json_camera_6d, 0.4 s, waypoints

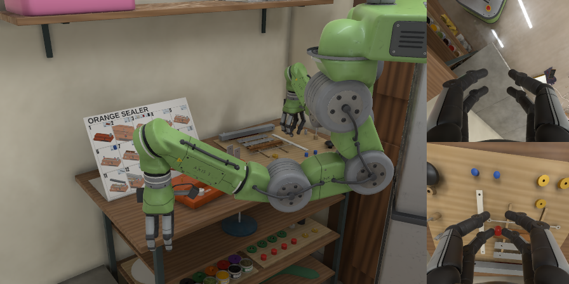R 338 -45 1729, 1 92 40, -80 25 -55, 25, tips 18 -21 146, 18 20 147, -18 13 148, -18 -13 148. L -121 229 946, 1 93 38, 3 38 -93, 35, tips 18 25 147, 18 -25 147, -18 -25 147, -18 25 147. Base. Camera 716, -1 -92 -38
{"right": {"position": [0.338, -0.045, 1.729], "rotation": [0.598, 0.311, -0.738, -0.801, 0.246, -0.545], "gripper": 0.025, "thumb": [0.018, -0.021, 0.146], "index": [0.018, 0.020, 0.147], "middle": [-0.018, 0.013, 0.148], "ring": [-0.018, -0.013, 0.148]}, "left": {"position": [-0.121, 0.229, 0.946], "rotation": [1.000, -0.017, 0.020, 0.025, 0.377, -0.926], "gripper": 0.035, "thumb": [0.018, 0.025, 0.147], "index": [0.018, -0.025, 0.147], "middle": [-0.018, -0.025, 0.147], "ring": [-0.018, 0.025, 0.147]}, "base": [0.000, 0.000, 0.000]}

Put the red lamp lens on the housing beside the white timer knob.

{"right": {"position": [0.256, -0.045, 1.640], "rotation": [0.625, 0.289, -0.725, -0.780, 0.248, -0.574], "gripper": 0.025, "thumb": [0.018, -0.021, 0.146], "index": [0.018, 0.021, 0.147], "middle": [-0.018, -0.001, 0.142], "ring": [-0.018, 0.001, 0.142]}, "left": {"position": [-0.121, 0.229, 0.946], "rotation": [1.000, -0.018, 0.020, 0.025, 0.379, -0.925], "gripper": 0.035, "thumb": [0.018, 0.026, 0.147], "index": [0.018, -0.026, 0.147], "middle": [-0.018, -0.026, 0.147], "ring": [-0.018, 0.026, 0.147]}, "base": [0.000, 0.000, 0.000]}
